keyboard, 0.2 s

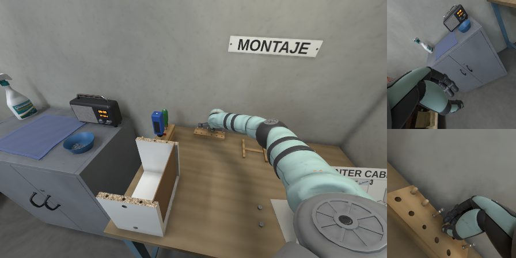R 128 548 702, 3 99 13, 17 -13 98, 1, tips 13 33 104, 20 48 105, 5 46 104. L -744 337 -110, -1 100 -1, 19 -1 -98, 16, tips 12 -25 105, 20 -54 105, 5 -54 105. Base. Head -30 35. Camera 584, 2 61 79, 100 -3 0

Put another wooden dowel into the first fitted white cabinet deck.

R> r10 w1 x1 L> x1
